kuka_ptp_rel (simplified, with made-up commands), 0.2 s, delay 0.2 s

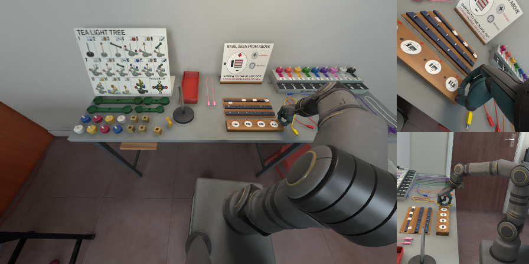R joints 29 -7 -4 115 18 51 -43, 388 -150 35, -18 -1 -98, 98 4 -18, 0, tips 15 33 90, 16 44 91, 6 37 53. Torso joints 240. Base. Camera 10 165 478, 56 5 -83, 9 -100 0

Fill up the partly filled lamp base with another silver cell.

PTP_REL {A1 -0.21, A2 -0.41, A3 0.28, A4 1.00, A5 -0.04, A6 -0.71, A7 0.34}
